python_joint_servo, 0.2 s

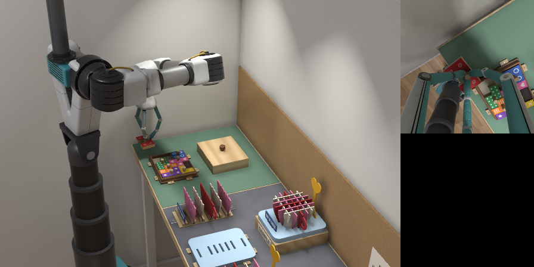R joints 86 3 -111 95 -97 69 -9, 351 138 80, 0 1 -100, 23 -97 -1, 8, tips 0 -10 198, 9 5 199, -9 5 199. Torso joints 472. Base. Camera -688 -1647 1375, 50 69 -53, 81 -59 0
arm.servo_j([1.494, 0.053, -1.929, 1.655, -1.688, 1.213, -0.164])
arm.gripper.move(0.008)
arm.move_thumb(0.000, -0.010, 0.198)
arm.move_index(0.009, 0.005, 0.199)
arm.move_middle(-0.009, 0.005, 0.199)
torso.move(0.472)
base.move(0.000, 0.000, 0.000)

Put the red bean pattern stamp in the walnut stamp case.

arm.servo_j([1.531, 0.108, -1.937, 1.709, -1.671, 1.207, -0.576])
arm.gripper.move(0.000)
arm.move_thumb(0.000, -0.002, 0.195)
arm.move_index(-0.003, -0.002, 0.194)
arm.move_middle(0.004, -0.002, 0.193)
